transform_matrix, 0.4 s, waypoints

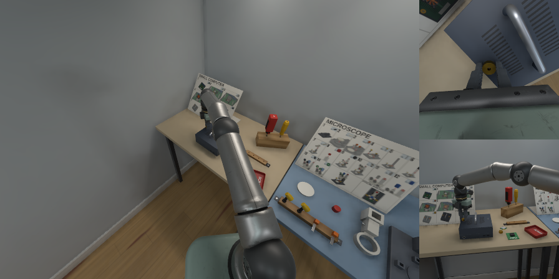R 761 97 93, -1 0 -100, -98 -18 1, 24. Head -5 46. Camera 13 144 740, 69 -6 -72, -8 -100 0
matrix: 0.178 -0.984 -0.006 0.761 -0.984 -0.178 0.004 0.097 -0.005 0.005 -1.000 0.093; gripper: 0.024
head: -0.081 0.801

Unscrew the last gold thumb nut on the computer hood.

matrix: 0.906 -0.423 -0.001 0.762 -0.423 -0.906 -0.002 0.097 0.000 0.002 -1.000 0.093; gripper: 0.017
